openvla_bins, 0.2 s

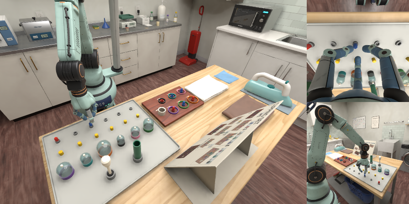R -305 75 696, -2 75 66, 99 -6 10, 27, tips 0 -21 146, 19 10 146, -19 11 147. Base. Camera 588, 4 -76 -65

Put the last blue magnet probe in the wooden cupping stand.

124 135 130 128 128 128 48 128 128 128 128 128 128 128 128 128 128 128 128
